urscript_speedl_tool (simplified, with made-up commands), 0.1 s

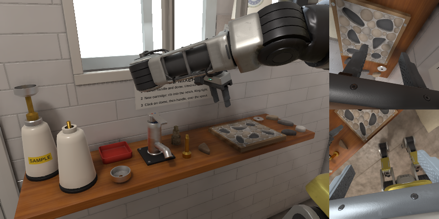R 378 29 712, 0 100 0, 100 0 -5, 110. L 213 259 810, 31 94 15, -45 0 89, 55. Base. Camera 406, -1 34 94, 100 2 0

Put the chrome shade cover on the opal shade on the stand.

right: speedl(in_tool([0.000, 0.000, 0.000, 0.00, 0.00, 0.00]), a=5)
right: rq_move(0)
left: speedl(in_tool([-0.216, 0.007, 0.185, -0.14, -0.14, -0.45]), a=5)
left: rq_move(128)
set_base([0.000, 0.000, 0.00])
